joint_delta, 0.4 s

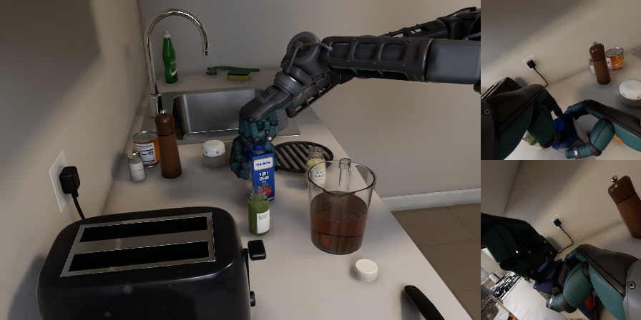R joints 82 3 -108 35 17 29 154, 735 121 85, -16 95 -28, 98 17 3, 47, tips 19 12 124, 22 74 126, 4 74 126, -12 74 123. L joints 102 20 -103 66 70 -66 71, 737 114 134, 5 -7 -100, -95 -30 -3, 6, tips -3 -31 121, 18 -58 124, 7 -45 63, -10 -38 59. Torso joints 396. Camera 841 946 525, -7 -89 -45, -99 10 -5

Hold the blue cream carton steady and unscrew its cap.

R499504497510500489502485t502538490i498478494m500489497r500494499 L501487494496482474558494t527467487i504528485m500500500r500499500
